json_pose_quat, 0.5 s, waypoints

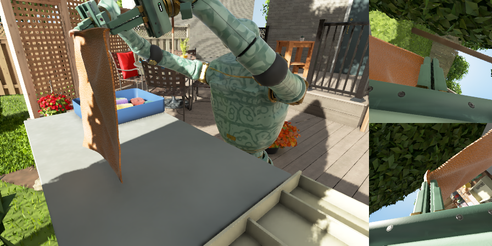R 789 -105 1234, 68 67 -31, -40 -1 -91, 4. L 781 138 1241, 91 -9 -40, 40 0 92, 2. Base. Camera 975 620 1232, -58 -72 -39, -78 62 1
{"right": {"position": [0.789, -0.105, 1.234], "rotation": [0.570, -0.693, 0.415, -0.151], "gripper": 0.004}, "left": {"position": [0.781, 0.138, 1.241], "rotation": [0.414, 0.608, 0.575, 0.358], "gripper": 0.002}, "base": [0.000, 0.000, 0.000]}

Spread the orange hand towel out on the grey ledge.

{"right": {"position": [0.800, -0.105, 1.228], "rotation": [0.576, -0.690, 0.407, -0.162], "gripper": 0.003}, "left": {"position": [0.792, 0.139, 1.234], "rotation": [0.424, 0.601, 0.567, 0.370], "gripper": 0.000}}
